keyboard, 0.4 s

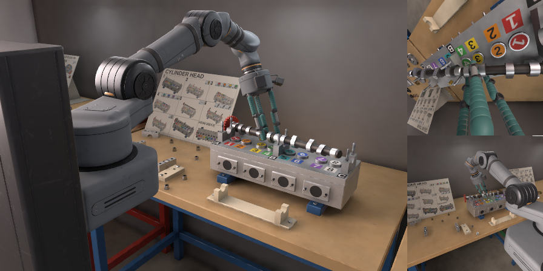R 208 388 1077, 25 90 -34, -86 37 34, 39. Base. Camera 1359, 0 34 94, 100 0 0

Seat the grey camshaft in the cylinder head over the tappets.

> f6 x19
